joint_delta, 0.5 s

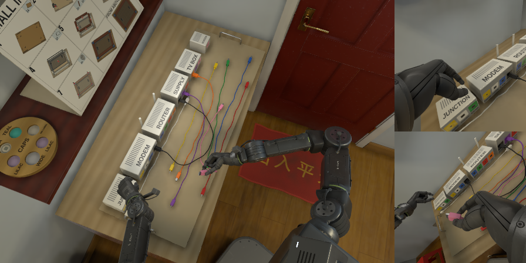R joints 49 69 -60 126 65 -33 116, 482 -123 231, 8 96 -28, 83 -22 -51, 2, tips 13 29 104, 13 50 105, 6 38 53, -9 36 47, -19 35 43. L joints 95 31 -116 85 36 -31 104, 676 80 173, 24 -38 -89, -97 -7 -24, 4, tips 12 -27 105, 13 -51 106, 5 -36 62, -8 -34 56, -18 -33 50. Torso joints 765. Base. Camera 294 198 1397, 25 -33 -91, -76 -65 3

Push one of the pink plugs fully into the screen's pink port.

R528592538508682499452498t501509498i501492498m500500500r500500500l501500501 L500499500499501500500501t500500500i500499500m500500500r500500500l500500500 B500500500
